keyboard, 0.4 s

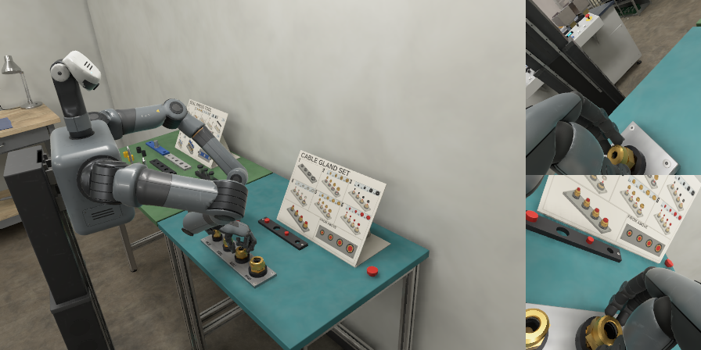R -159 899 1221, 0 100 0, 99 0 12, 34, tips 17 20 124, 26 71 125, 6 71 125, -14 43 57. L -260 900 1358, 0 100 0, 91 0 40, 22, tips 17 -27 123, 25 -66 125, 6 -65 125, -13 -42 57. Base. Camera 959, -4 45 89, 100 9 0

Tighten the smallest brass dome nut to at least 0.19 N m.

R> q43 z7 thumb 0 -2 0 index 0 4 1 middle 0 5 1 ring 0 -1 2 L> a1 w1 q44 z6 thumb 0 2 0 index 0 -2 0 middle 0 -4 0 ring 0 1 4
